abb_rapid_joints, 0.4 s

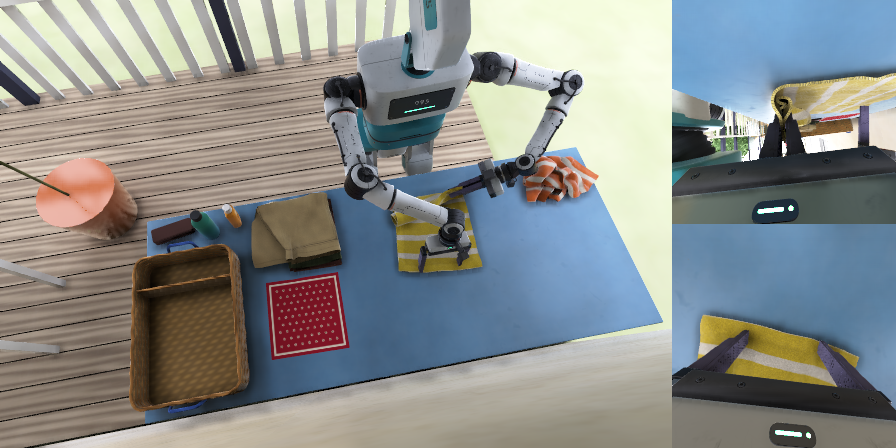R joints 89 4 -105 67 -98 70 69, 578 -1 18, 24 -1 -97, -5 -100 0, 127. L joints 43 73 -73 116 132 -45 -87, 329 124 43, -5 -87 -50, 100 -5 0, 7. Torso joints 329. Base. Camera 850 -400 1296, -37 6 -93, 22 98 -3
T_ROB_R: MoveAbsJ [89.0,4.1,-105.5,66.5,-98.3,69.9,68.6], vmax, fine, tool0;
T_ROB_R: g_MoveTo 127.5;
T_ROB_L: MoveAbsJ [43.0,73.0,-72.7,115.7,131.7,-44.9,-87.1], vmax, fine, tool0;
T_ROB_L: g_MoveTo 6.8;
Set_torso [329.0];
Set_base [0.0,0.0,0.0];

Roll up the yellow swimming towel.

T_ROB_R: MoveAbsJ [88.8,4.0,-105.6,66.3,-98.4,69.7,68.5], vmax, fine, tool0;
T_ROB_L: MoveAbsJ [43.3,73.0,-72.7,115.9,131.0,-44.8,-86.6], vmax, fine, tool0;
T_ROB_L: g_MoveTo 68.3;
Set_base [0.0,-0.1,0.0];
